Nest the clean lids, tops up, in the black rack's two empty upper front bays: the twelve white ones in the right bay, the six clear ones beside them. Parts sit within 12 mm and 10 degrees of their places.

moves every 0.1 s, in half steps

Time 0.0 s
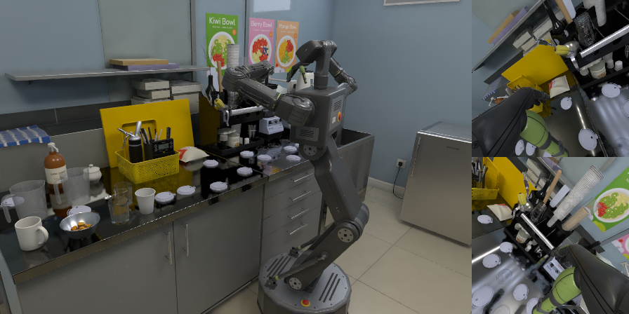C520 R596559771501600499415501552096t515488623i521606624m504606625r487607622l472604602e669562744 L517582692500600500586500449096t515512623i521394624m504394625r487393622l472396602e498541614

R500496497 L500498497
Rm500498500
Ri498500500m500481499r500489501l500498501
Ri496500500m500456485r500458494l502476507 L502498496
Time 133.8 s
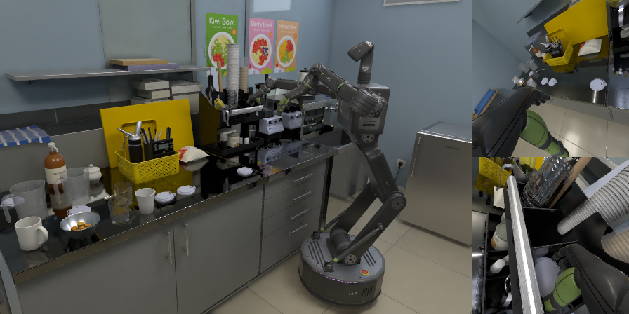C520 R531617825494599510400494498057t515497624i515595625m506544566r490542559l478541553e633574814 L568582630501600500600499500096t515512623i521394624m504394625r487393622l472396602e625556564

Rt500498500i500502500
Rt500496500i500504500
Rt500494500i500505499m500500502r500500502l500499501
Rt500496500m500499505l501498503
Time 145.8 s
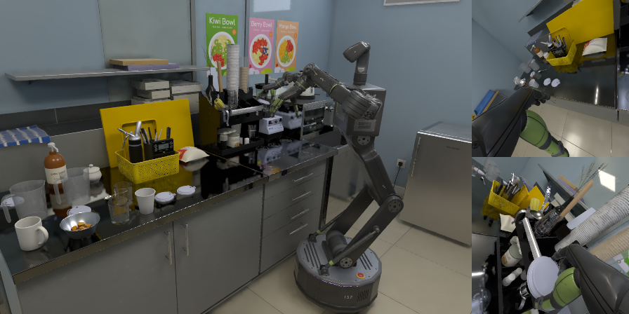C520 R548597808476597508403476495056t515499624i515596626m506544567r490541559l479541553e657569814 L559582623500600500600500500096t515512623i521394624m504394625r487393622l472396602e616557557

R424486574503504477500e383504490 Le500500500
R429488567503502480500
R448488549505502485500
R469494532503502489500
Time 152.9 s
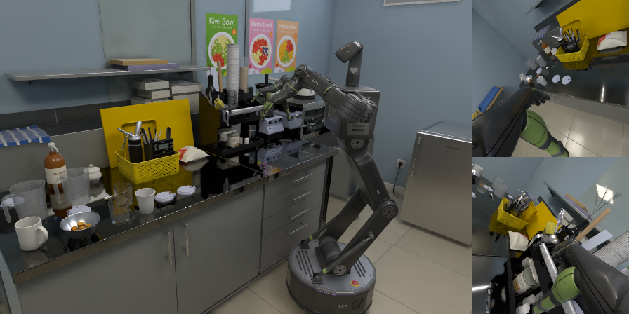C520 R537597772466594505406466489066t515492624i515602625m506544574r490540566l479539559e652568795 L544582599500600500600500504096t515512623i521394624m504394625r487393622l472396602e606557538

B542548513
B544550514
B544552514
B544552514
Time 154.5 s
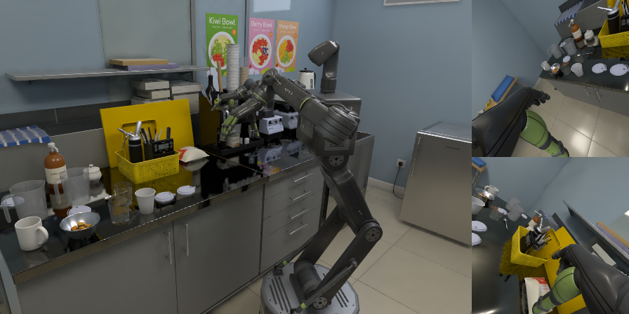C520 R482597701465594502408466480066t515492624i515602625m506544574r490540566l479539559e591568732 L507582529500600500599500514096t515512623i521394624m504394625r487393622l472396602e573556472

hold
R497500494
hold
hold
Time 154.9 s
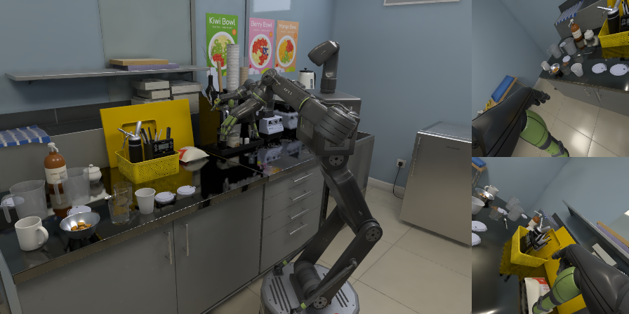C520 R481597700465594501408466480066t515492624i515602625m506544574r490540566l479539559e591568733 L506582529501600500599499514096t515512623i521394624m504394625r487393622l472396602e573557472

R504496499
hold
hold
R495508486499504499500t499496499i500504499
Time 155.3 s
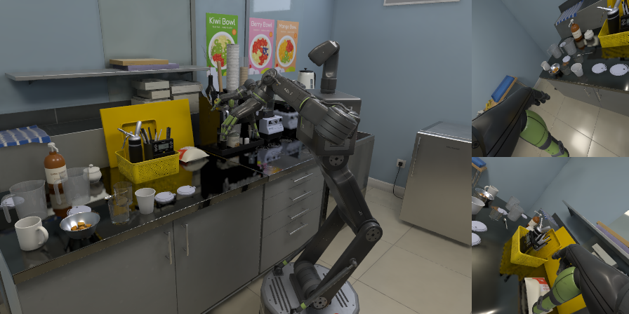C520 R481597701465594501408466480066t515492624i515602625m506544574r490540566l479539559e591568733 L507582529500600500599500514096t515512623i521394624m504394625r487393622l472396602e573557472

R487520468500508497500
R476536446500514494500t500497499
R468548428499520490500
R463556417499522490500
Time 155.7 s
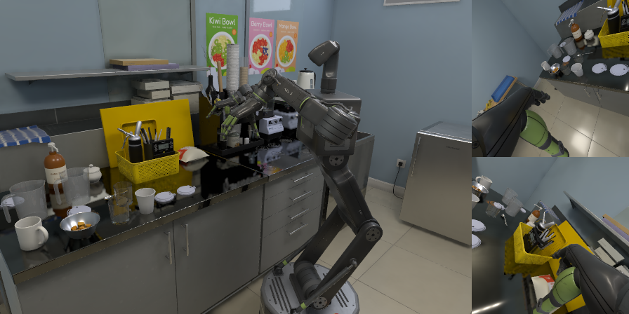C520 R475607688471596505405471491071t515488623i515604624m506544574r490540566l479539559e579569732 L507582529500600500599499514096t515512623i521394624m504394625r487393622l472396602e573557472

R461558415497524491500
R463558414497524491500
R463556414499524490500
R461558415499524490500
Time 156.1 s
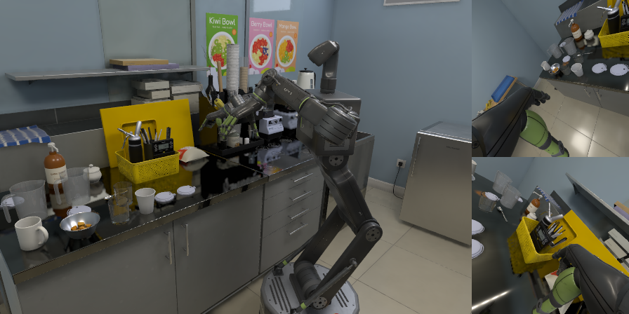C520 R467620670479597508403478509071t515488623i515604624m506544574r490540566l479539559e554575725 L506582529501600500599499514096t515512623i521394624m504394625r487393622l472396602e573557472

R461558415499524490500e392528435
R461558415497522491500
R461556415497522491500
R464560416499524490500
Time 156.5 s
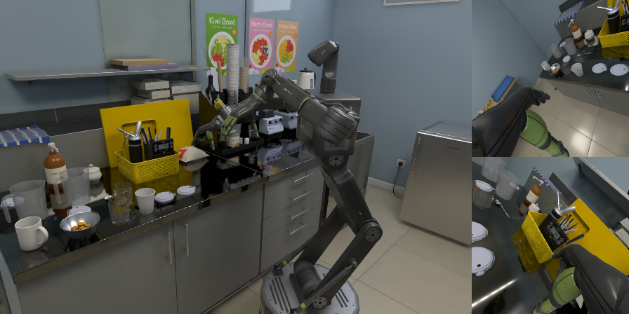C520 R458633652488599509405486526071t515488623i515604624m506544574r490540566l479539559e532582709 L507582529501600500599499514096t515512623i521394624m504394625r487393622l472396602e573556472

R463558417499524490500
R461558415499522490500
R461558415497522491500
R463558417497524491500e454528381
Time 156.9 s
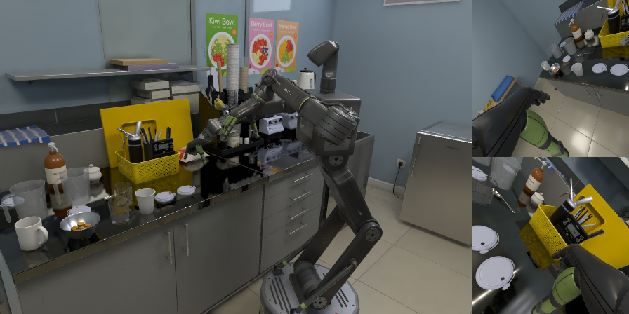C520 R450647633497600509410494543071t515488623i515604624m506544574r490540566l479539559e518591686 L507582529501600500599499514096t515512623i521394624m504394625r487393622l472396602e573556472

R463560420497524491500e464524374
R465562425499522493500
R469564435499518493500
R483556461499510496500
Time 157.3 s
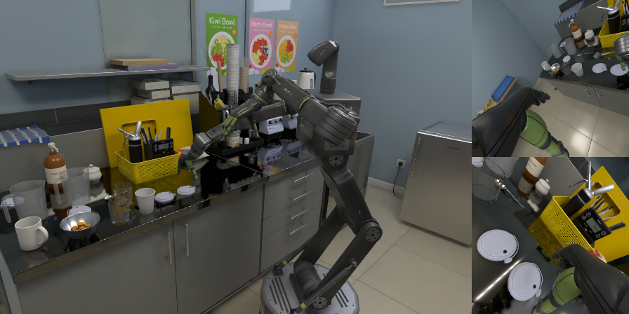C520 R443661617505600508417500556071t515488623i515604624m506544574r490540566l479539559e512596659 L507582528501600500599499514096t515512623i521394624m504394625r487393622l472396602e573556472

R495540486
R499520501
hold
hold
